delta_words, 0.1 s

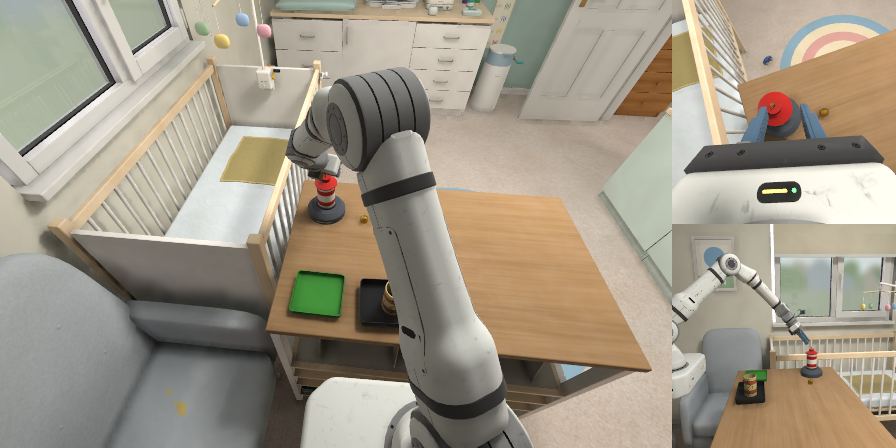R -22 583 719, 23 78 58, 93 0 -36, 46. Base. Head 4 49. Camera 786, 0 75 66, 100 0 0

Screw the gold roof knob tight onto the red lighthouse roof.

R right 46 near 3 tipnear 7 cw 1 tipleft 3 B500500500
